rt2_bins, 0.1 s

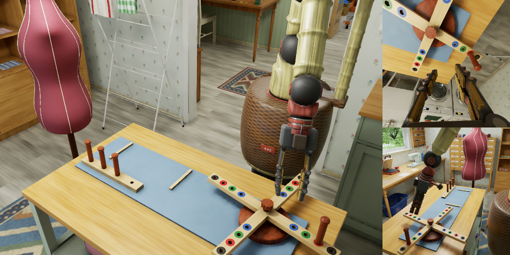R 569 195 226, 38 12 -92, -34 94 -2, 46. Camera 1309 325 875, -72 -44 -54, -52 85 0

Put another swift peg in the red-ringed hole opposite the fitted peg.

0 129 108 127 129 128 119 165
